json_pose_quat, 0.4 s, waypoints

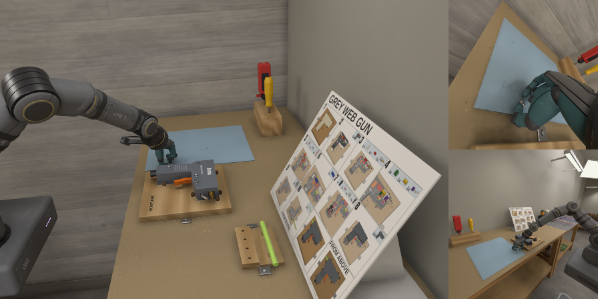R 479 323 -1, 3 4 -100, 46 89 5, 9, tips 15 24 90, 15 55 91, 6 36 62. Base. Camera 579 -752 535, 6 91 -42, 99 -10 -6
{"arm": {"position": [0.479, 0.323, -0.001], "rotation": [0.008, 0.235, 0.972, 0.024], "gripper": 0.009, "thumb": [0.015, 0.024, 0.090], "index": [0.015, 0.055, 0.091], "middle": [0.006, 0.036, 0.062]}, "base": [0.000, 0.000, 0.000]}

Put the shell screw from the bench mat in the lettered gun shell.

{"arm": {"position": [0.479, 0.324, -0.003], "rotation": [0.008, 0.239, 0.971, 0.027], "gripper": 0.001, "thumb": [0.015, 0.028, 0.090], "index": [0.016, 0.047, 0.091]}}
